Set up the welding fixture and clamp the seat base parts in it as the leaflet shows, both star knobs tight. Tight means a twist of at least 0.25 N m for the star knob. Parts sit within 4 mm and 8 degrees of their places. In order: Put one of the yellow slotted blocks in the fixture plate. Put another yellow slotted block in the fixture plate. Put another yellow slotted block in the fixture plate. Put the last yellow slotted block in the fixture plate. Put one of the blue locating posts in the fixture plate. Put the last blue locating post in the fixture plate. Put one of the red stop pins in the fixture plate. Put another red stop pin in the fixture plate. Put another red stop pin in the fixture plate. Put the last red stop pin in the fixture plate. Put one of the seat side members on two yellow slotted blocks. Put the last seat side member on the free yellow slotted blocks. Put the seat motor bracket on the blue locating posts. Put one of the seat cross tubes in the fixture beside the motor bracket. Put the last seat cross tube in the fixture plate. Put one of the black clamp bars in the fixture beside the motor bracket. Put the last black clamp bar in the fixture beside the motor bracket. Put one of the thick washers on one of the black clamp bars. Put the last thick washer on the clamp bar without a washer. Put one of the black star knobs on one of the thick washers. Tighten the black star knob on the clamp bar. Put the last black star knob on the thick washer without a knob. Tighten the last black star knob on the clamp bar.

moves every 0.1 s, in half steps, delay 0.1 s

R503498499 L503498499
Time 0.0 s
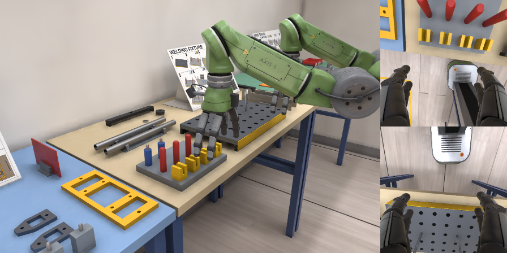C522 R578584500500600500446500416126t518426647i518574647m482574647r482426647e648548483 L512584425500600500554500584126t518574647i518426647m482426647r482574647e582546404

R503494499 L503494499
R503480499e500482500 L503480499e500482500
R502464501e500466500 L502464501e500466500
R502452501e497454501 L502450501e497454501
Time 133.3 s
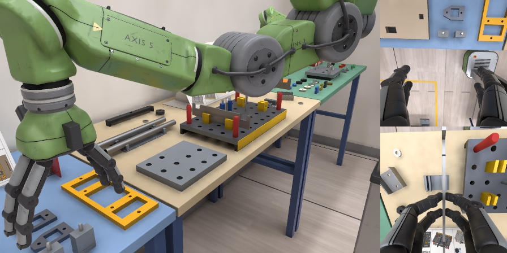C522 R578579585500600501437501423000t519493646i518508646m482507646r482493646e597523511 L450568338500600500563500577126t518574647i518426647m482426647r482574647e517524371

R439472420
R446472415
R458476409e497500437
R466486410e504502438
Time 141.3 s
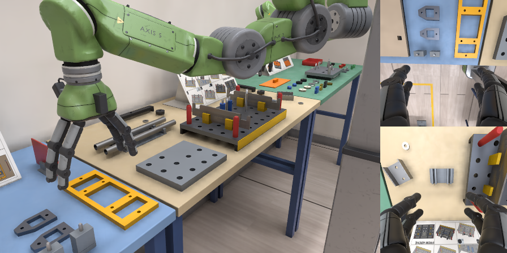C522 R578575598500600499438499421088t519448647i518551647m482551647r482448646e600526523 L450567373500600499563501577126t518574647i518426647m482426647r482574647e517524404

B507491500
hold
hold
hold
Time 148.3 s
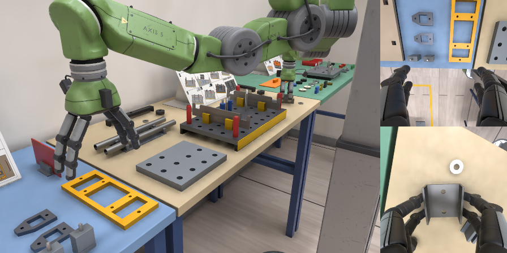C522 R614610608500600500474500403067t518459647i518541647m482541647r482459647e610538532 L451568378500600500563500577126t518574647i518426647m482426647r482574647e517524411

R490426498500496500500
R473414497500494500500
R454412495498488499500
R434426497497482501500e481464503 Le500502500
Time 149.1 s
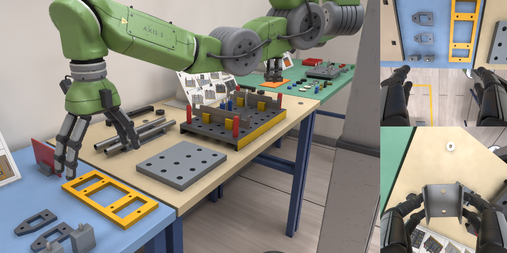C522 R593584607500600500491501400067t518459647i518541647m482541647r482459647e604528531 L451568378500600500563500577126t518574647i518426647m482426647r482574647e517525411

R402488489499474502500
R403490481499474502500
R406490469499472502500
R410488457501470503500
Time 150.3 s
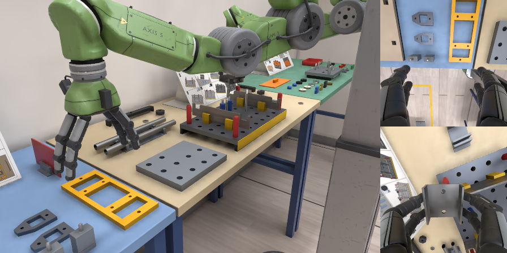C522 R540578574500600501554501416067t518459647i518541647m482541647r482459647e593527518 L450568378500600500563500577126t518574647i518426647m482426647r482574647e517525411

R478492402497474501500
R478492402497476501500
R481494406498478499500
R483508420498480499500
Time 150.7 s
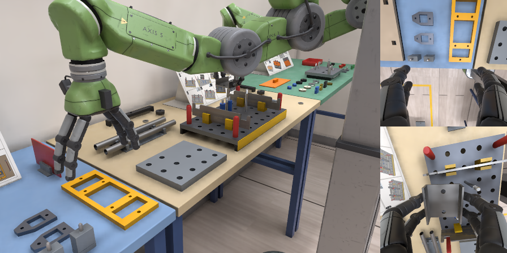C522 R535576553499600501569501428067t518459647i518541647m482541647r482459647e597527509 L450568378500600500563500577126t518574647i518426647m482426647r482574647e517525411

R488522438497484501500
R494530464497492501500
R499530487499496502500
R503520497
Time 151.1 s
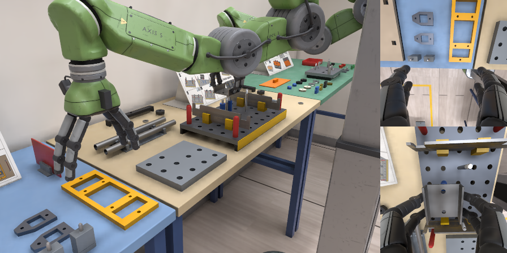C522 R531580539500600501577500436067t518459647i518541647m482541647r482459647e600530505 L450568378500600500563500577126t518574647i518426647m482426647r482574647e517525411

R504510502
hold
hold
hold
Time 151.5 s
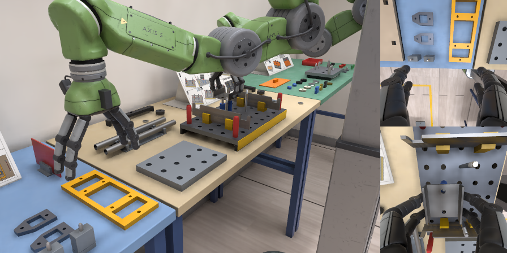C522 R531584539499600500578501437067t518459647i518541647m482541647r482459647e601532505 L450568378500600500563500577126t518574647i518426647m482426647r482574647e517525411

hold
hold
R504498502
hold
R504498500
R504498500
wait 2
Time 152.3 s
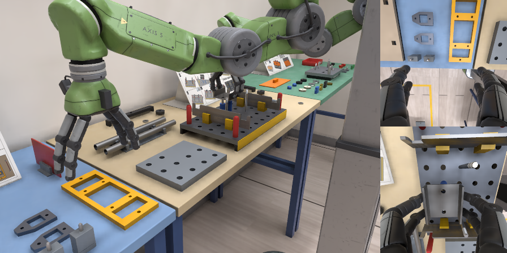C522 R532584539499600500578501437067t518459647i518541647m482541647r482459647e601532505 L450568378500600500563500577126t518574647i518426647m482426647r482574647e517525411

R503504499
R503510499500502500500
R504514500
R504514502
R502514501
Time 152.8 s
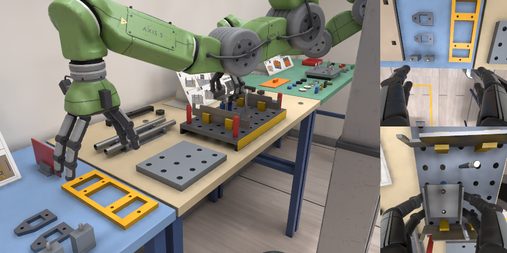C522 R532586539500600500577500436067t518459647i518541647m482541647r482459647e601533505 L450568378500600500563500577126t518574647i518426647m482426647r482574647e517525411

R503514499
R504508500
hold
hold
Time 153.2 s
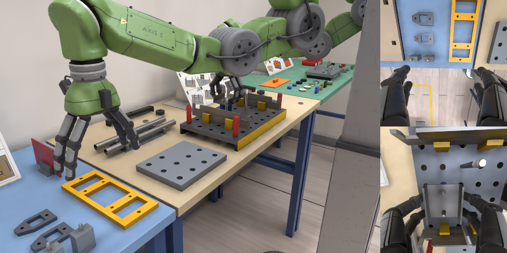C522 R532589539499600500577501436067t518459646i518541647m482541647r482459647e601534505 L450568378500600500563500577126t518574647i518426647m482426647r482574647e517525411

Rt500510499i500484498m500484498r500516498 L505504522500510500500t500497500i500503500m500503500r500497500
Rt500503500i500495500m500495500r500506500 L507510547500520500500t500492500i500509500m500509500r500491500
Rt500499500i500501500m500501500r500499500 L510518570500530500500t500488500i500512500m500512500r500488500
R504496502t500499500r500499500 L511524588500538500500t500489500i500511500m500511500r500489500
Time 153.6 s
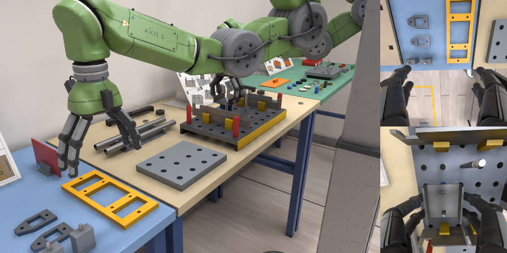C522 R532589539499600500577501436067t518458647i518541647m482541647r482458647e601534505 L451569382500600500569500572125t518570647i518430647m482430647r482570647e519526413

R502480501t500499500i500502500m500502500r500499500 L511526597500542500500t500492500i500511500m500511500r500489500
R503460503t500498500i500502500m500502500r500498500 L508526600502544501500t500494500i500511500m500511500r500489500
R504450520t500495500i500506500m500506500r500495500 L506528599502544501500t500495500i500511500m500511500r500489500
R509448539t500492500i500509500m500509500r500492500 L504528598502544501500t500495500i500511500m500511500r500489500
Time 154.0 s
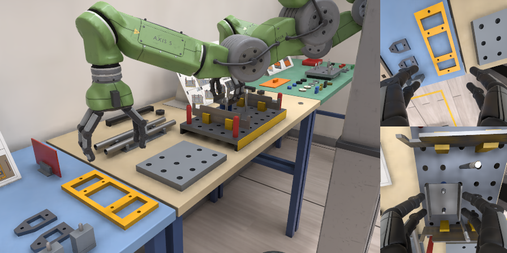C522 R532585539499600500577501436072t518456647i518544647m482544647r482456647e601532505 L452575403500600499588500548098t518558647i518444647m482444647r482556647e525530420

R510444555i500507500m500507500r500493500 L500528598503544499500t500493500i500511500m500511500r500489500
R515444568e475480526 L494528601503544499500t500492500i500511500m500511500r500489500e496518518
R528456578 L493528600502544501500t500491500i500512500m500512500r500488500e491522520
R548474583e490498526 L491528599502544501500t500491500i500512500m500512500r500488500e495512511
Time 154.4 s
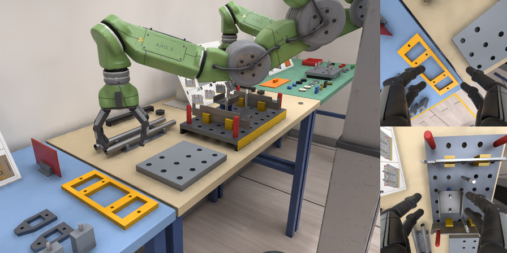C522 R534573550499600500577501436087t518449647i518551647m482552647r482449647e597527509 L452582425500600499599500516077t518550647i518457647m482457647r482543647e527534425

R567486576501502498500 L487526597502544501500t500491500i500512500m500512500r500488500
R584492566 L485526596502544501500t500491500i500512500m500512500r500488500
R592496559 L481526597502544501500t500489500i500506500m500506500r500494500
R595498553501502498500 L479526596502544501500t500488500i500505500m500505500r500495500
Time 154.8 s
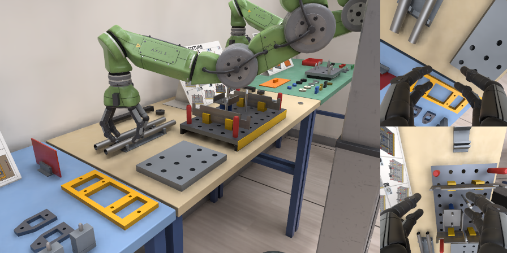C522 R547569568499600500576500435087t518448647i518552647m482552647r482448647e598526513 L448588447500600499598500482052t518539647i518471647m482471647r482529647e523536430

R595498547 L475526594502544501500i500501500m500501500r500499500
R597500543501502498500 L472526593502542501500t500494498i500512497m500512497r500488497
R599500542 L474524583502538501500t500497500i500501500m500501500r500499500
R600500540501502498500 L479524567504532502500t500495499i500506498m500506498r500494498
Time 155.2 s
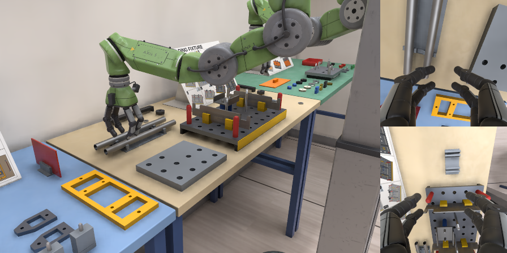C522 R567568579499600500576500435087t518448647i518552647m482552647r482448647e603525513 L443595468501600499587499451034t518527647i518477647m482477647r482523647e513536439

R602498537 L488526541503520503500t500498501i500495501m500495501r500505501
R603498535501502498500 L495526515501508503500
R603500533 L499520502i500496501m500496501r500504501
R603500533 L500510500502500501500
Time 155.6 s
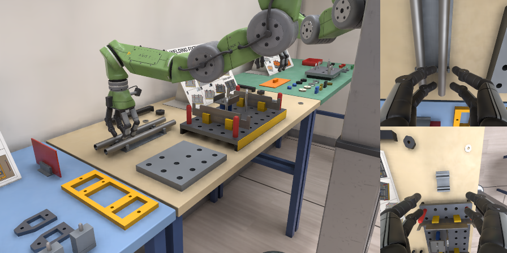C522 R589568588499600499575500434087t518448647i518552647m482552647r482448647e606523515 L439601478500600500578500437030t518524647i518478646m482478646r482522646e508536444

R601498534501502498500 L501504498
R601498534
R602500532
R601500530
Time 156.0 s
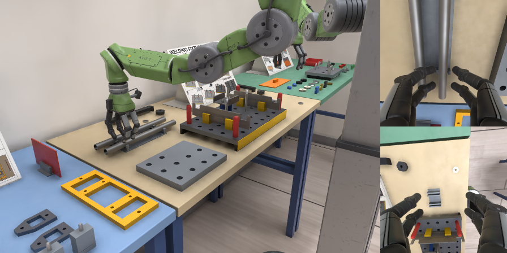C522 R612568596499600499574500433087t518448647i518552647m482552647r482448647e609521521 L439602478500600500577500437031t518524647i518476646m482476646r482523646e508537444

R591500527503502497500
R577500524
R556500516501500498500
R538500508
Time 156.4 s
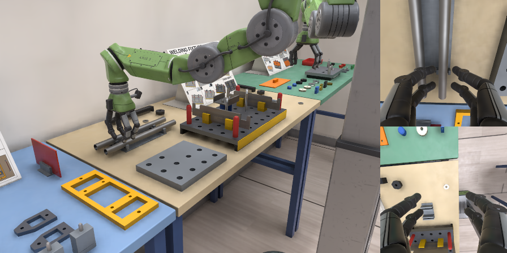C522 R631569602499600500573501432087t518448647i518552647m482552647r482448647e615520528 L439602479500600500578500437031t518524647i518476646m482476646r482523646e508537444

R518498504
R504498500
hold
hold
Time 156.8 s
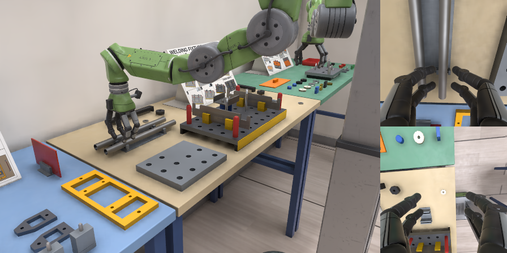C522 R636569604500600500574500432087t518448647i518552647m482552647r482448647e617519531 L439602479500600500578500437031t518524647i518476646m482476646r482523646e508537444

hold
hold
R500498496 L499500497
R498498495
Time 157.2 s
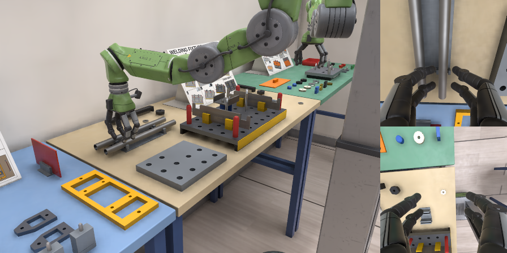C522 R636569604500600500574500432087t518448647i518552647m482552647r482448647e617519531 L439602479500600500578500437031t518524647i518476646m482476646r482523646e508537444

hold
hold
hold
L501508498500502500500
L499516497
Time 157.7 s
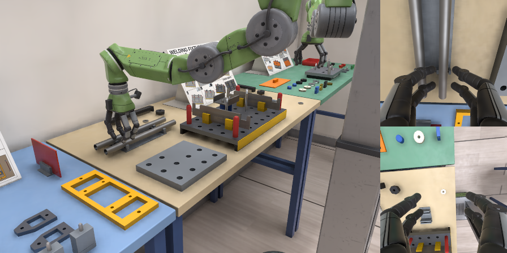C522 R636569604500600500574500432087t518448647i518552647m482552647r482448647e616519530 L439603478500600500578500437031t518524647i518476646m482476646r482523646e508537444

L498520499
L500520500
L501520498
L502516496
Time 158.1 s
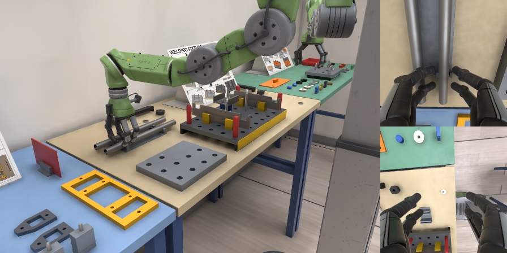C522 R636569604500600500574500432087t518448647i518552647m482552647r482448647e616519530 L439607479500600500577500436031t518524647i518476646m482476646r482523646e507537444

L502510496
L501502498
hold
hold
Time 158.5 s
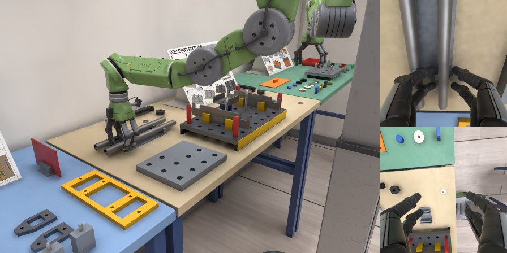C522 R636569604500600500574500432087t518448647i518552647m482552647r482448647e616519530 L439609478500600500577500436031t518524647i518476646m482476646r482523646e507538444

Lt500494500i500505500m500505500r500495500
hold
Lt500494500
Lt500494500i500505500m500505500r500495500
Li500505500m500505500r500495500
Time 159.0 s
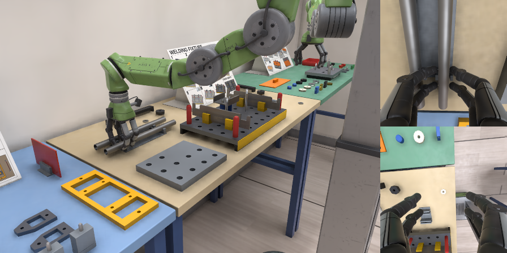C522 R636569604500600500574500432087t518448647i518552647m482552647r482448647e616519530 L439609478500600500577500436022t518518647i518481646m482481646r482519646e507538444

Lt500498499i500502500m500502500r500498500
Lt500489496i500514495m500513495r500487495
Lt500481491i500525488m500525488r500476488
Lt500480490i500527486m500527486r500474487
Lt500482491i500525488m500525488r500477489
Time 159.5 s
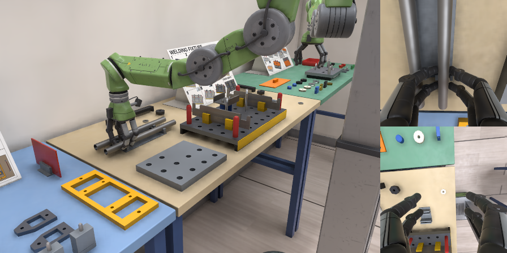C522 R636569604500600500574500432087t518448647i518552647m482552647r482448647e616519530 L439609478500600500577500436016t518516647i518483646m482483646r482516646e507538444

Li500524489m500524489
Lt500481491i500526488m500525488r500476488
Lt500480491i500527487m500527487r500474488
Lt500480490i500527486r500474487
L501496498
L501486498
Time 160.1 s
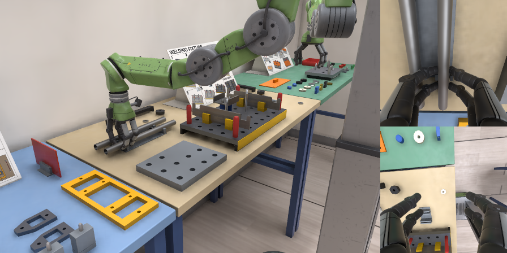C522 R636569604500600500574500432087t518448647i518552647m482552647r482448647e616519530 L439609478500600500577500436016t518515646i518484646m482484646r482516646e507538444

L501472498
L503460499
L505450504t500479490i500528485m500528486
L518434519
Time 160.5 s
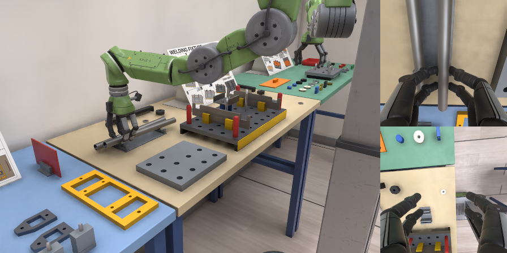C522 R636569604500600500574500432087t518448647i518552647m482552647r482448647e616519530 L439603479499600500577501436016t518515646i518484646m482484646r482515645e508537444

L535428535
L552444554
L566464569
L572476574
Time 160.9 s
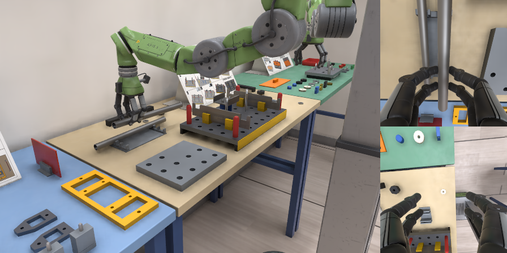C522 R636569604500600500574500432087t518448647i518552647m482552647r482448647e616519530 L447590488499600500577501436016t518515646i518484646m482484646r482515645e512533446

L577480572
L582482567
L583480564
L585480560
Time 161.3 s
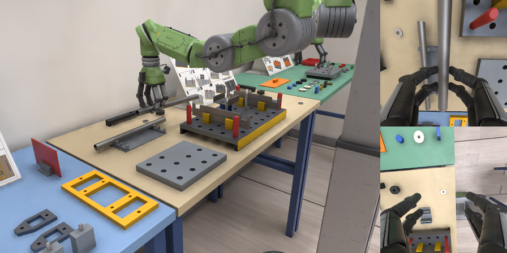C522 R636569604500600500574500432087t518448647i518552647m482552647r482448647e616519530 L464586504499600499577501436016t518515646i518484646m482484646r482515645e519532450

L588482557
L590482553
L589480551
L591480545
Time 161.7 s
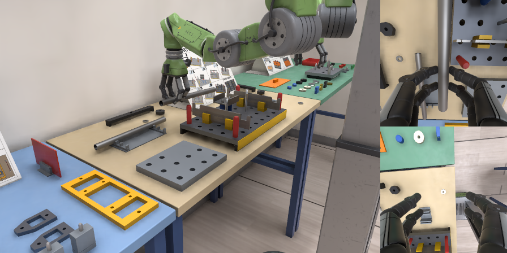C522 R636569604500600500574500432087t518448647i518552647m482552647r482448647e616519530 L484582518499600499577501436016t518515646i518484646m482484646r482515645e526529453

L591480541
L585482536
L573490528
L549504518
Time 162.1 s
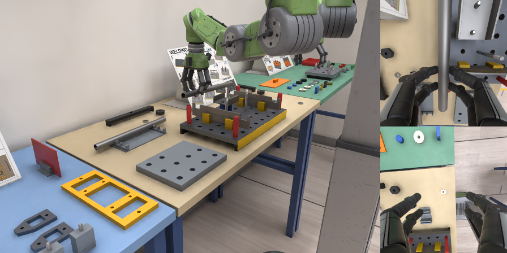C522 R636569604500600500574500432087t518448647i518552647m482552647r482448647e616519530 L503579527499600499577501436016t518515646i518484646m482484646r482515645e532526456

L525518507
L509518500
L501510498
hold
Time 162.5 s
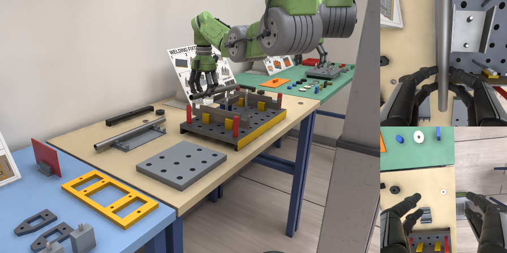C522 R636569604500600500574500432087t518448647i518552647m482552647r482448647e616519530 L508582529499600499577500436016t518515646i518484646m482484645r482515645e534527457

L499498497503500497500
hold
hold
L502504496506500496500
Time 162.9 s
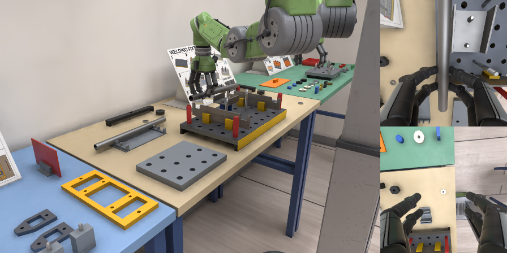C522 R636569604500600500574500432087t518448647i518552647m482552647r482448647e616519530 L508583529500600500577500436016t518515646i518484646m482484645r482515645e534527457

L503510499510500493500
L501516498
L499518497
L499520497
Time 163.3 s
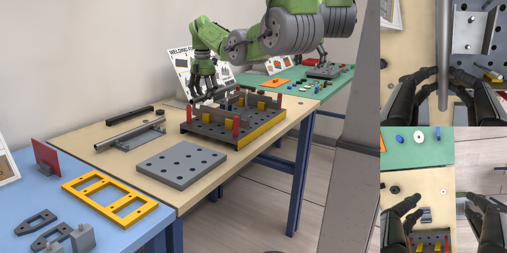C522 R636569604500600500574500432087t518448647i518552647m482552647r482448647e616519530 L508586529503600504577500436016t518515646i518484646m482484646r482515645e534529455

L501518498
L501518498
L502516496
L502508496i500529485r500474488
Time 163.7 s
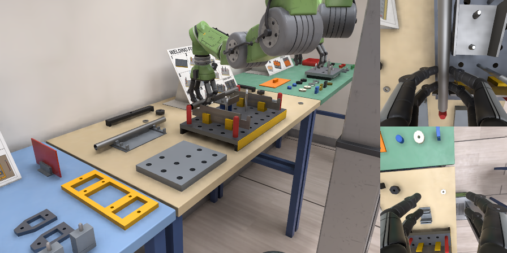C522 R636569604500600500574500432087t518448647i518552647m482552647r482448647e616519530 L508591529503600504577500436016t518515646i518484646m482484645r482515645e534531455

hold
hold
hold
hold
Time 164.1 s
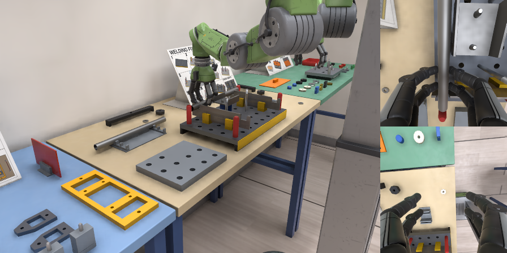C522 R636569604500600500574500432087t518448647i518552647m482552647r482448647e616519530 L508591529503600504577501436016t518515646i518484646m482484645r482515645e534531455

L499492497
L499486497
hold
hold
hold
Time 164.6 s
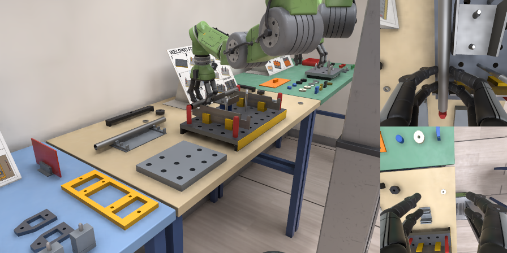C522 R636569604500600500574500432087t518448647i518552647m482552647r482448647e616519530 L508590529503600504577500436016t518515646i518484646m482484645r482515645e534531455

L500502496503500497500
L497508492504500495500
L497506492
hold
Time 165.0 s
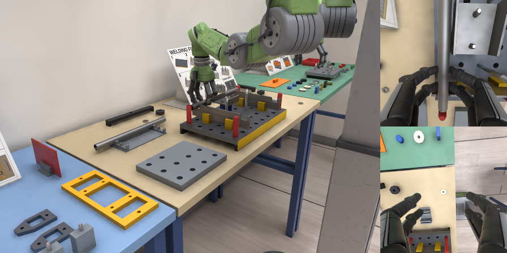C522 R636569604500600500574500432087t518448647i518552647m482552647r482448647e616519530 L508591529504600505577500436016t518515646i518484646m482484645r482515645e534531454

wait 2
L501500498t500484493i500523489m500521491r500481492
Lt500494498i500508497m500507498r500493498
Lt500501500i500499500m500499500r500501500
Lt500501500i500499500m500499500
Lt500502500i500499500m500499500r500501500
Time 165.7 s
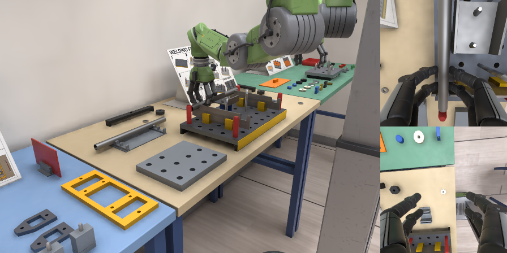C522 R636569604500600500574500432087t518448647i518552647m482552647r482448647e616519530 L507591529504600505577500436018t518516647i518482646m482483646r482516646e534531454

Lt500502500i500498500m500498500r500502500
Lt500506500i500495500m500495500r500505500
L500498496i500494500m500494500r500506500
Li500496500m500496500
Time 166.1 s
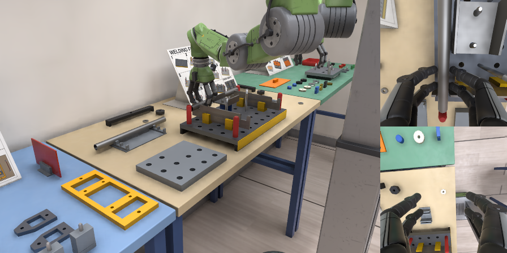C522 R636569604500600500574500432087t518448647i518552647m482552647r482448647e616519530 L507592529505600505577500436024t518520647i518480646m482480646r482519646e534532454

Lr500502501
Lm500500501r500501501
L501498498
L501494498
L501478498
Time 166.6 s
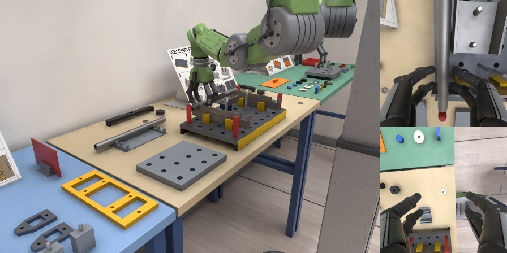C522 R636569604500600500574500432087t518448647i518552647m482552647r482448647e616519530 L507591529505600506577500436032t518523647i518476646m482476647r482524647e534531454

L497460497
L486446496
L468446494499500502500
L436474491
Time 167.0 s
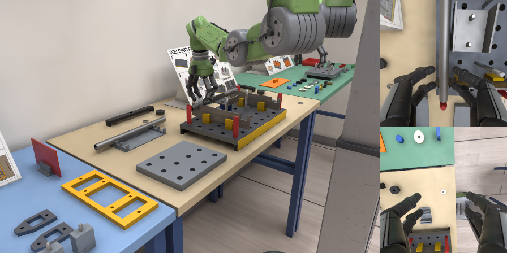C522 R636569604500600500574500432087t518448647i518552647m482552647r482448647e616519530 L506584529504600506577500436032t518523647i518476646m482476647r482524647e533528454

L409510488497500501500
L398524483497500501500
L398526478497500503500
L399528470
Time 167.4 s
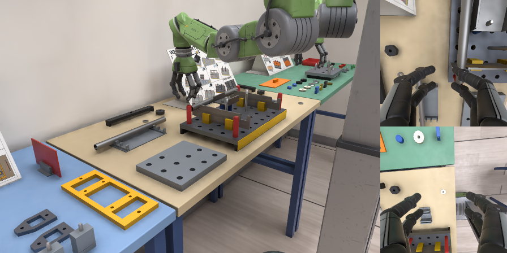C522 R636569604500600500574500432087t518448647i518552647m482552647r482448647e616519530 L491583527504600504577500436032t518523647i518476646m482476647r482524647e526527458

L404528466500500504500
L407528458500500504500
L408528452498500504500
L408528450498500504500
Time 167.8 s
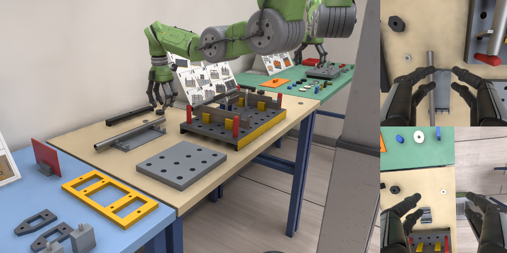C522 R636569604500600500574500432087t518448647i518552647m482552647r482448647e616519530 L467590519503600502577499436032t518523647i518476646m482476647r482524647e516527459

L412528447498500504500
L424526449498500504500
L438524457
L461528469500500504500
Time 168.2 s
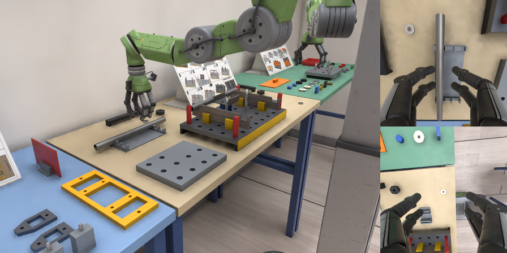C522 R636569604500600500574500432087t518448647i518552647m482552647r482448647e616519530 L448596508502600501577499436032t518523647i518476646m482476647r482524647e506527458

Re499498502 L483528484e492518499
L494522493
L499510497
L501504498
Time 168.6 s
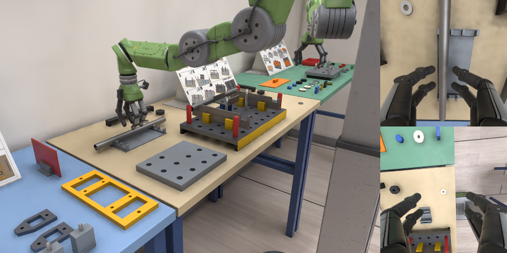C522 R636569604500600500574500432087t518448647i518552647m482552647r482448647e616519530 L442602504500600500577500436032t518523647i518476646m482476647r482524647e503529457

hold
hold
hold
L502508496
L502518496
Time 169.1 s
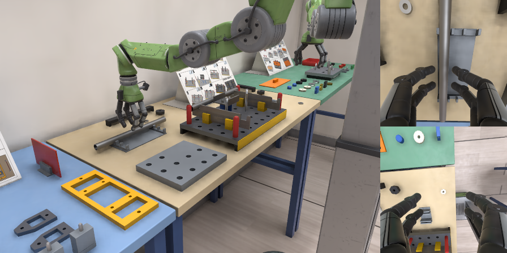C522 R636569604500600500574500432087t518448647i518552647m482552647r482448647e616519530 L442602504500600500577500436032t518523647i518476646m482476647r482524647e503530457

L502522496
L501520498
L501520498
L501516498
